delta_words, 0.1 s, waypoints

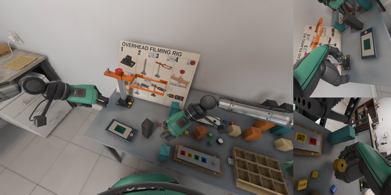R 107 513 217, -23 94 26, -75 0 -66, 36, tips 15 20 124, 24 70 125, 6 72 125, -10 41 57, -21 41 52. L -215 422 299, 0 94 34, -100 4 -9, 46, tips 15 -16 124, 23 -78 125, 6 -77 125, -10 -40 66, -21 -39 60. Base. Head -5 46. Camera 564, 1 78 63, 100 -1 0

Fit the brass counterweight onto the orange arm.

R left 6 up 77 away 5 cw 1 close 15t500514497i499493499m500493498r500500500l500500500 L right 0 open 1t500500500i500499500m500500500r500500500l500500500 B500500500 E501499
